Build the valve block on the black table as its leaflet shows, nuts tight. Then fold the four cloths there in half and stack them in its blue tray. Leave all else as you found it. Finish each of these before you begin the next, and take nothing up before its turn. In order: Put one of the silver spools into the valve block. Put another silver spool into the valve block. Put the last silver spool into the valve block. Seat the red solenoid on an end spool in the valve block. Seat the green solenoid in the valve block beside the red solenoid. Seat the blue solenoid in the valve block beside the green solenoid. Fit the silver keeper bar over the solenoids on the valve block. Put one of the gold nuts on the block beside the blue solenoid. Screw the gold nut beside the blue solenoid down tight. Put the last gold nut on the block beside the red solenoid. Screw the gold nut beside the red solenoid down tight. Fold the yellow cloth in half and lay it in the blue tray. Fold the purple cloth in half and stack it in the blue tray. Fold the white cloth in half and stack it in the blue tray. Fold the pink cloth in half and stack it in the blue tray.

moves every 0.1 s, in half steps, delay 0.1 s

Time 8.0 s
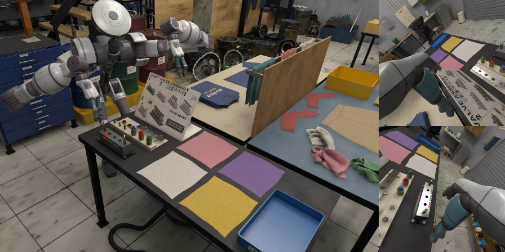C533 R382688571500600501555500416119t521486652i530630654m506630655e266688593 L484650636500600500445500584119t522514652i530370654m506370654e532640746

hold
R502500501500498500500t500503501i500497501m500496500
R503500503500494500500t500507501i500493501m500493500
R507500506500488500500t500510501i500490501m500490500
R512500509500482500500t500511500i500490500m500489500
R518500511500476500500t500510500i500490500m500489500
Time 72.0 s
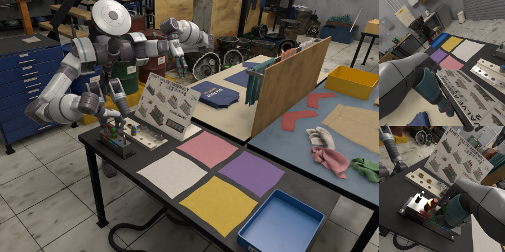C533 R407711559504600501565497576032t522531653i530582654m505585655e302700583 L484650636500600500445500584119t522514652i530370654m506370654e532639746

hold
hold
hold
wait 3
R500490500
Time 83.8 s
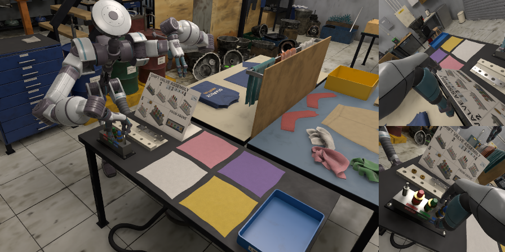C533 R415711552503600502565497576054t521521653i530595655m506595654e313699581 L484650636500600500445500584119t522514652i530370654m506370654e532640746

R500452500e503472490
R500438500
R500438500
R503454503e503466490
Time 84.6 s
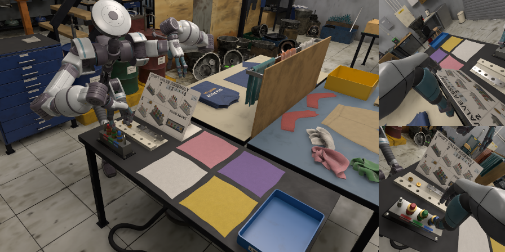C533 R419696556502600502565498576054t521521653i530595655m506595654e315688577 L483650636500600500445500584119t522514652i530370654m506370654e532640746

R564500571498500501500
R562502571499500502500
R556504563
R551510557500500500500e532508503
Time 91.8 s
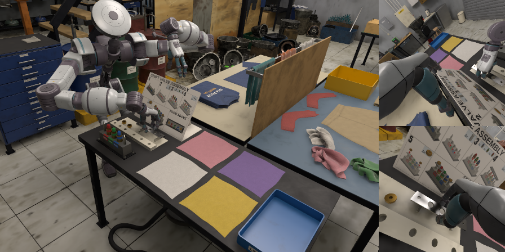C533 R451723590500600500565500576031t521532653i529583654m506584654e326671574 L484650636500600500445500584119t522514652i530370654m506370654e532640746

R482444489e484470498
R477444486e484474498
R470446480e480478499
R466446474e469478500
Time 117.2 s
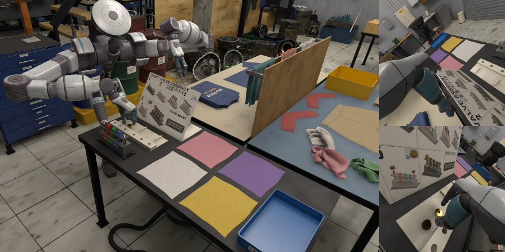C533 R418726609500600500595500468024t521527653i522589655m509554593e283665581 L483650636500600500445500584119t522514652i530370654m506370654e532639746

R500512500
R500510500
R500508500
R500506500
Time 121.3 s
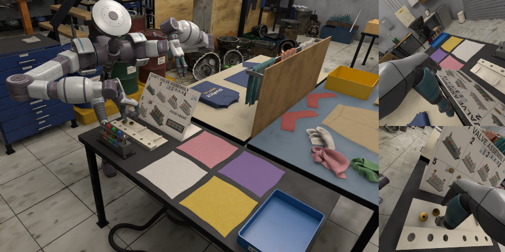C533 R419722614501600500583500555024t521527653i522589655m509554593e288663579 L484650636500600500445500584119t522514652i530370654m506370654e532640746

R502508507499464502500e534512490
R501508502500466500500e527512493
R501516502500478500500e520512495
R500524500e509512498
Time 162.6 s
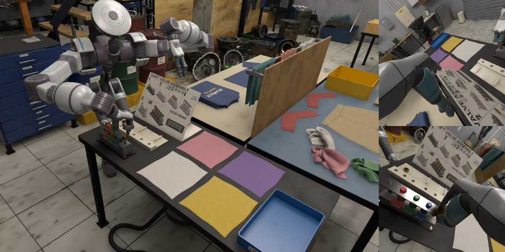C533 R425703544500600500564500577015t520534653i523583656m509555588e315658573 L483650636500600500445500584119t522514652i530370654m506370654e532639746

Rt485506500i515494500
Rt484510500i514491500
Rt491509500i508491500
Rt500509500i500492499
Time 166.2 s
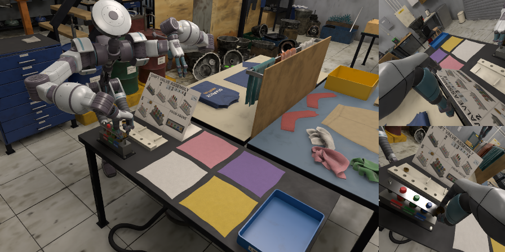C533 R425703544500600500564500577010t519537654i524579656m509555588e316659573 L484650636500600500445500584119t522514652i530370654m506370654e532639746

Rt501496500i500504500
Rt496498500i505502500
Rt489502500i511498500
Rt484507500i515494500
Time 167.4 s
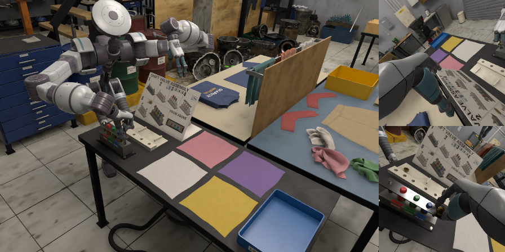C533 R425703544500600500564500577000t506545654i538573656m509555588e315659573 L484650636500600500445500584119t522514652i530370654m506370654e532639746

Rt510503499i493496498
Rt512503499i493495498
Rt512504498i493494497
Rt511505498i493493497
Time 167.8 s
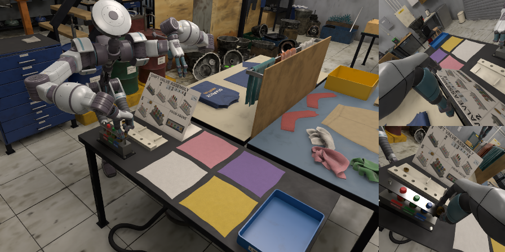C533 R425703544500600500564500577006t512540654i531578656m509555588e316659573 L484650636500600500445500584119t522514652i530370654m506370654e532639746

Rt510507498i495492498
Rt505499500i496500500
Rt502497500i498502500
Rt501495500i500504500
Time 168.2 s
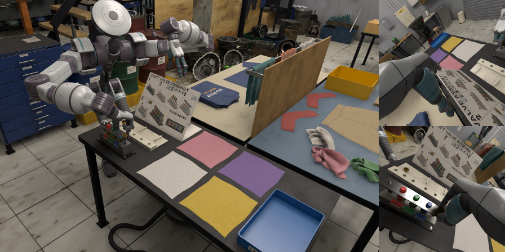C533 R425703544500600500564500577010t520537654i523581656m509555588e316659573 L484650636500600500445500584119t522514652i530370654m506370654e532639746

Rt498496500i502503500
Rt492499500i509500500
Rt485505500i514495500
Rt484509500i515491500
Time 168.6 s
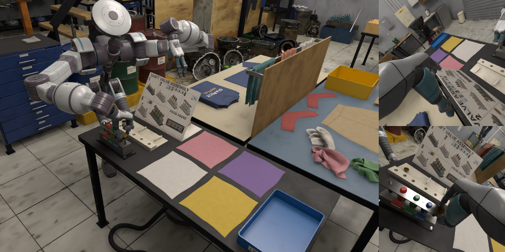C533 R425703544500600500564500577015t515533654i529583656m509555588e315659573 L483650636500600500445500584119t522514652i530370654m506370654e532639746

Rt489510499i509491499
Rt499509499i502492498
Rt505509499i496492498
Rt508509500i495491499
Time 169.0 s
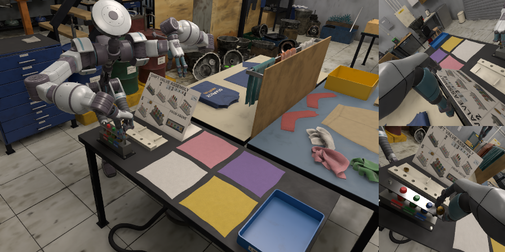C533 R425703544500600500564500577000t503544653i540572655m509555588e315659573 L484650636500600500445500584119t522514652i530370654m506370654e532639746

Rt507504500i495494499
Rt507503500i496495498
Rt508502500i495496498
Rt509502499i494496498
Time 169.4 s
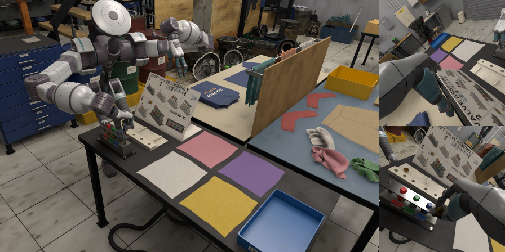C533 R425703544500600500564500577000t507545653i537573656m509555588e315659573 L484650636500600500445500584119t522514652i530370654m506370654e532639746

Rt510502499i493496498
Rt511503498i492496497
Rt511505498i493495497
Rt511506498i494494498
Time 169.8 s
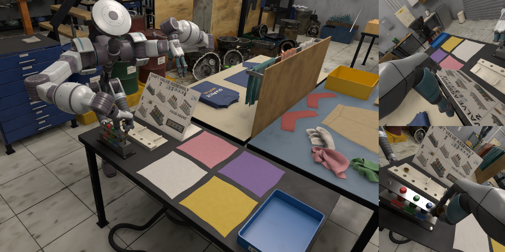C533 R425703544500600500564500577007t514539653i529578656m509555588e316659573 L484650636500600500445500584119t522514652i530370654m506370654e532639746

hold
Rt504498500i498501500
Rt501495500i499504500
Ri501504500
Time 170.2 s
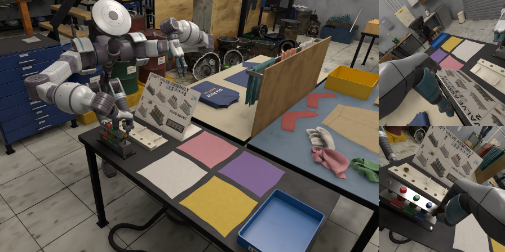C533 R425703544500600500564500577011t520536653i524580656m509555588e315659573 L484650636500600500445500584119t522514652i530370654m506370654e532639746

Rt494498500i505502500
Rt488503500i512498500
Rt483508500i515493500
Rt486509500i513491500
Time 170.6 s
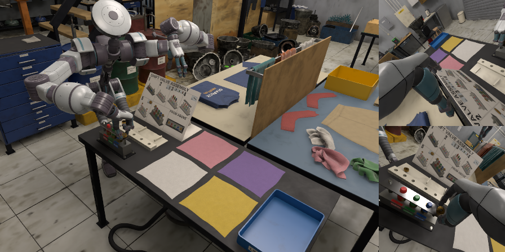C533 R425703544500600500564500577013t512535654i532582656m509555588e315659573 L484650636500600500445500584119t522514652i530370654m506370654e532639746

Rt495509499i505491499
Rt504509499i498491498
Rt508510499i494491498
Rt508505500i495494499
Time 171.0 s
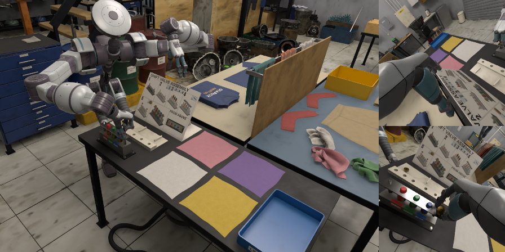C533 R425703544500600500564500577000t505546653i540572655m509555588e315659573 L484650636500600500445500584119t522514652i530370654m506370654e532639746

Rt507503500
Rt508503500i496495498
Rt509502500i494496498
Rt510502499i493496498
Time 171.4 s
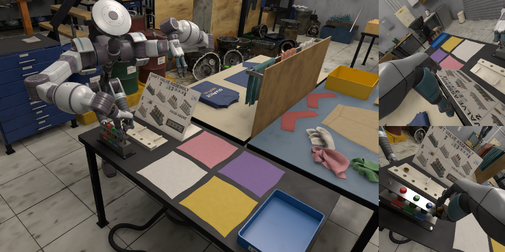C533 R425703544500600500564500577000t507544653i537573656m509555588e315659573 L484650636500600500445500584119t522514652i530370654m506370654e532639746

Rt511503499i492496498
Rt512504498i493495497
Rt512506498i494494497
Rt510507498i495493498
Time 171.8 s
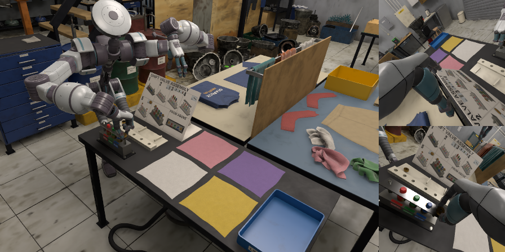C533 R425703544500600500564500577008t514538653i528579656m509555588e316659573 L484650636500600500445500584119t522514652i530370654m506370654e532639746

Rt505499500i496500500
Rt503496500i498503500
Rt502495500i500504500
Rt498497500i504502500
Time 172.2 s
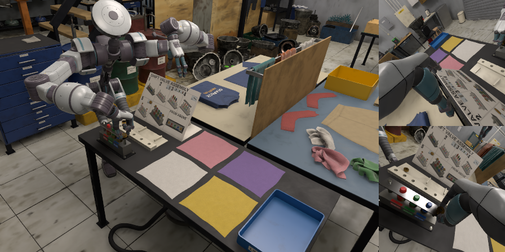C533 R425703544500600500564500577013t520535653i523582656m509555588e316659573 L484650636500600500445500584119t522514652i530370654m506370654e532639746

R500502500t490501500i510499500
Rt485506500i515494500
Rt484509500i514491500
Rt491509500i508491500
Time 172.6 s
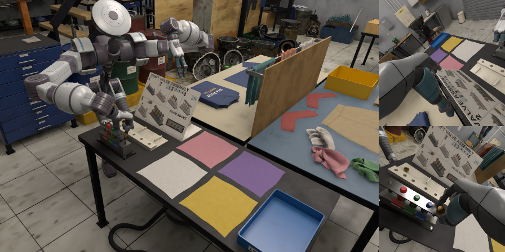C533 R425703544500600500564500577011t508536654i536580656m509555588e315659573 L484650636500600500445500584119t522514652i530370654m506370654e532639746

Rt500509500i500492499
Rt507510499i495491498
Rt508510499i494491497
Rt508505499i496494498
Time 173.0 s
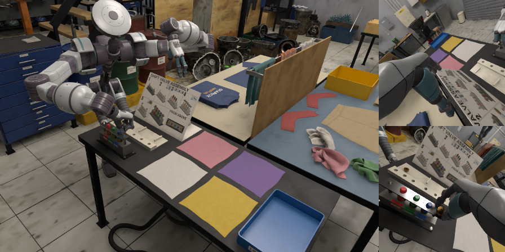C533 R425703544500600500564500577000t505545654i539573656m509555588e315659573 L484650636500600500445500584119t522514652i530370654m506370654e532639746

Rt508503500i496494498
Rt509503500i495495498
Rt510503499i493496498
Rt511503499i492496498
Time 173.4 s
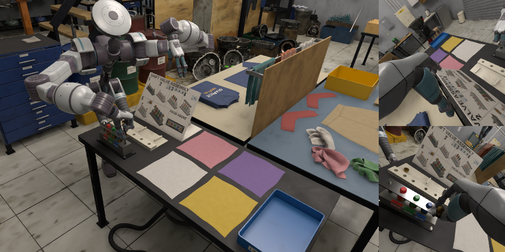C533 R425703544500600501564500577001t507543654i536575656m509555588e316659573 L484650636500600500445500584119t522514652i530370654m506370654e532639746

Rt511504498i492495497
Rt511505498i493493497
Rt510506498i495493498
Rt508507498i497492498
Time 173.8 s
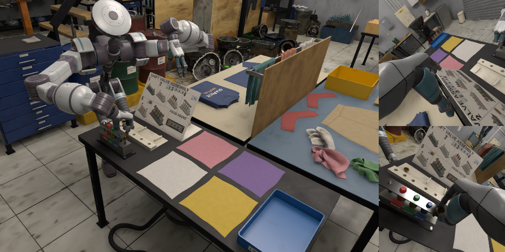C533 R425704544500600500564500577008t517539653i526579655m509555588e316659573 L484650636500600500445500584119t522514652i530370654m506370654e532639746

Rt503497500i498502500
Rt501495500i499504500
Rt499495500i501504500
Rt493498500i507501500
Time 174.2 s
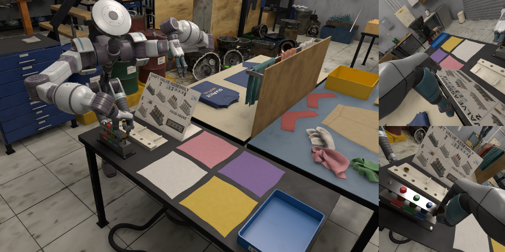C533 R425703544500600500564500577013t520535653i523582656m509555588e315659573 L484650636500600500445500584119t522514652i530370654m506370654e532639746

Rt486503500i513497500
Rt484508500i516492500
Rt488510500i511491500
Rt497510499i504491499
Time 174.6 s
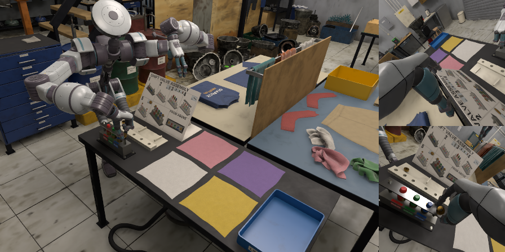C533 R425703544500600500564500577008t505538654i539578656m509555588e315659573 L484650636500600500445500584119t522514652i530370654m506370654e532639746

Rt504510499i497491498
Rt508509500i494491498
Rt507504501i495494499
Rt507503500i496495499
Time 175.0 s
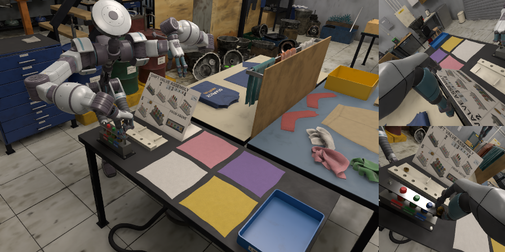C533 R425703544500600500564500577000t505547653i539572655m509555588e315659573 L484650636500600500445500584119t522514652i530370654m506370654e532639746

Rt508502499i495496498
Rt509502499i494496498
Rt511502499i493496498
Rt512503499i493496498
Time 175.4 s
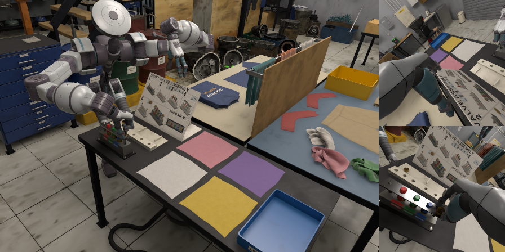C533 R425703544500600500564500577001t508543653i534575656m509555588e315659573 L484650636500600500445500584119t522514652i530370654m506370654e532639746

Rt512504498i493495497
Rt512506498i494494497
Ri495493498
Rt505498500i497501500
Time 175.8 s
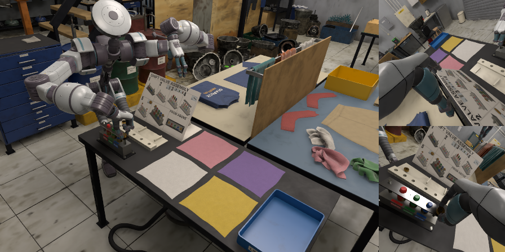C533 R425703544500600500564500577008t517538653i525579655m509555588e316659573 L484650636500600500445500584119t522514652i530370654m506370654e532639746

Rt503496500i499504500
Rt501495500i500504500
Rt496497500i505502500
Rt489501500i511499500
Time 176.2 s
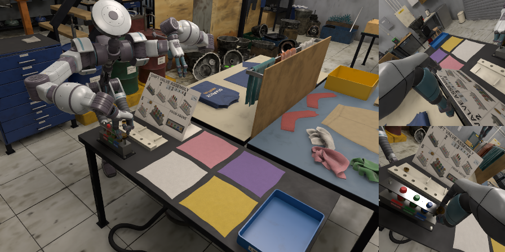C533 R425703544500600500564500577014t520534653i524583656m509555588e315659573 L484650636500600500445500584119t522514652i530370654m506370654e532639746

Rt484506500i515494500
Rt485509500i513491500
Rt493510500i507491500
Rt501510500i499491499
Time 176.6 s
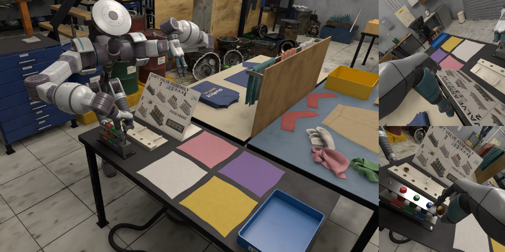C533 R425703544500600500564500577006t502539654i541576656m509555588e315659573 L484650636500600500445500584119t522514652i530370654m506370654e532639746

Rt507510499i494491498
Rt509507500
Rt507504499
Rt508503499i496495498
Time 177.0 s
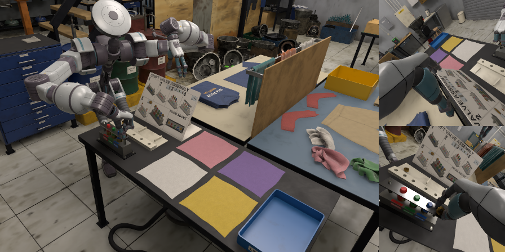C533 R425703544500600500564500577000t506546654i538572656m509555588e315659573 L483650636500600500445500584119t522514652i530370654m506370654e532639746

Rt509502499i495496498
Rt510502499i493497498
Rt511502499i492497498
Rt512503499i492496498
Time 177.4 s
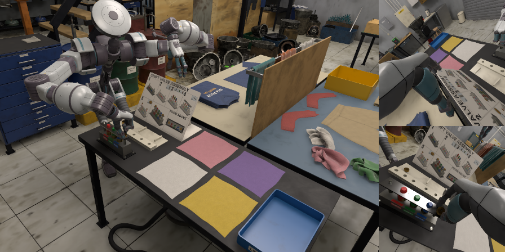C533 R425703544500600501564500577002t509542653i533575656m509555588e315659573 L483650636500600500445500584119t522514652i530370654m506370654e532639746

Rt513504499i493495498
Rt512506499i495493498
Rt508498500i496501499
Rt506496500i498503500
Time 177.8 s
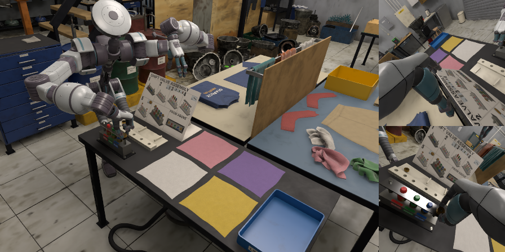C533 R425703544500600500564500577008t515538653i525579656m509555588e316659573 L484650636500600500445500584119t522514652i530370654m506370654e532639746

Rt504495500i499504500
Rt499497500i502503500
Rt492500500i508500500
Rt485505500i514495500
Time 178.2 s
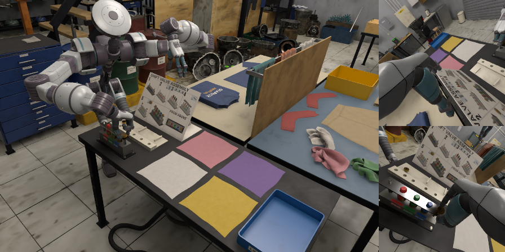C533 R425703544500600500564500577015t519533653i525583656m509555588e315659573 L483650636500600500445500584119t522514652i530370654m506370654e532639746

Rt484509500i515491500
Rt490509500i510491500
Rt499509500i502492499
Rt506509499i496491498
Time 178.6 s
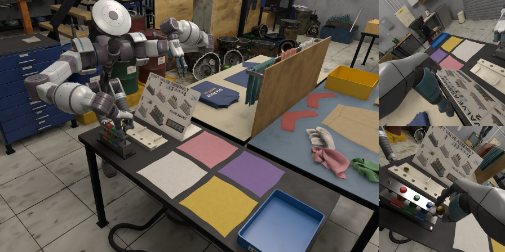C533 R425703544500600500564500577003t502542654i541575656m509555588e315659573 L484650636500600500445500584119t522514652i530370654m506370654e532639746

Rt508509499i494491497
Rt507504500i495494498
Rt507503500
Rt509503500i495495498
Rt511502499i494496498
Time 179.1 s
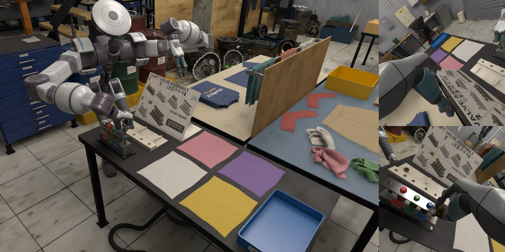C533 R425703544500600500564500577000t505545653i538573656m509555588e315659573 L483650636500600500445500584119t522514652i530370654m506370654e532639746

Rt512502499i492496498
Rt513502499i492495498
Rt514503499i493495498
Rt514505499i494494498
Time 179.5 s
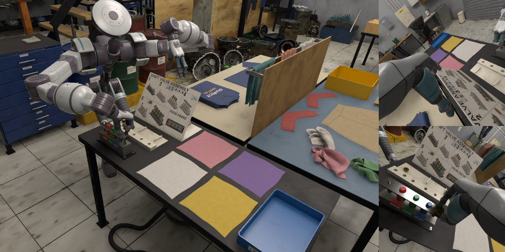C533 R425703544500600500564500577005t511540653i529577656m509555588e316659573 L484650636500600500445500584119t522514652i530370654m506370654e532639746

Rt511506499
Rt507505499i498494498
Rt505500500i499499499
Rt504495500i499504500
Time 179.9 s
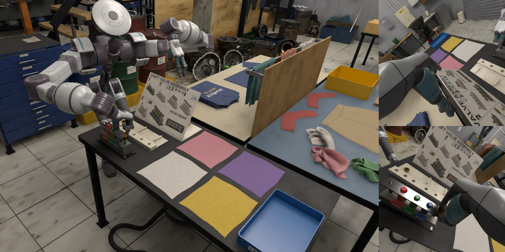C533 R425703544500600500564500577009t517538653i524579656m509555588e315659573 L484650636500600500445500584119t522514652i530370654m506370654e532639746

Rt504495500i499504500
hold
hold
hold
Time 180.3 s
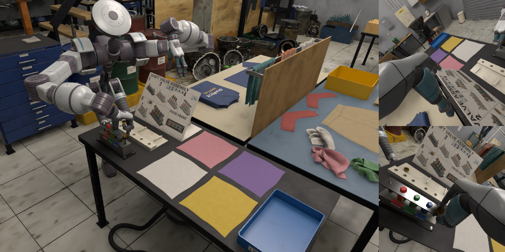C533 R425703544500600500564500577016t521533653i523584656m509555588e315659573 L483650636500600500445500584119t522514652i530370654m506370654e532639746

hold
Rm500500502
Ri499500499m500500503
hold
Rt500499500m499500503
Rt501497500i500502500
R500502500
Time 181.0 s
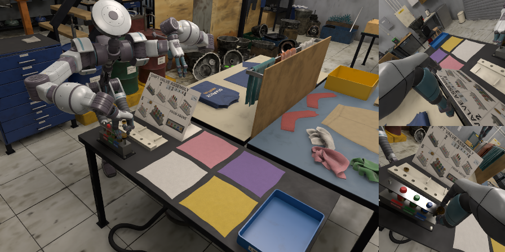C533 R425703544500600500564500577016t521532653i523584655m509554592e315659573 L484650636500600500445500584119t522514652i530370654m506370654e532639746

Rm500500501
R500502500
R500502500
hold
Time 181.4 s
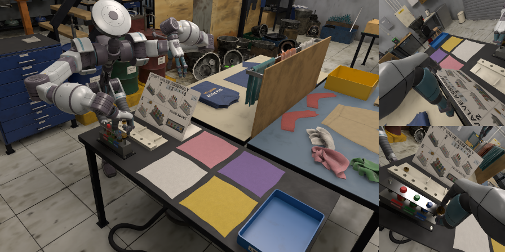C533 R425704544500600500564500577020t522530653i523585655m508554593e315659573 L484650636500600500445500584119t522514652i530370654m506370654e532639746

R500502500
hold
R500502500
R500502500
hold
R500502500
